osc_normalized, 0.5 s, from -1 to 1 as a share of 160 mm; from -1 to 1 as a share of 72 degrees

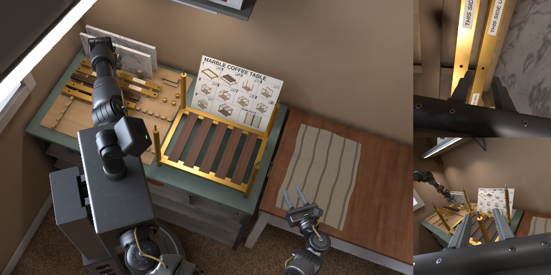R 626 -150 482, 1 99 -14, 100 -1 0, 40. L 149 868 88, 19 24 -95, 58 75 31, 38. Base. Camera 97 -563 1849, 19 45 -87, 95 -30 5

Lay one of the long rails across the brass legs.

[0.000, 0.000, 0.000, 0.000, 0.000, 0.000, 0.28, 0.050, 0.067, -0.226, 0.000, 0.000, 0.000, 0.31, 0.000, 0.000, 0.000]
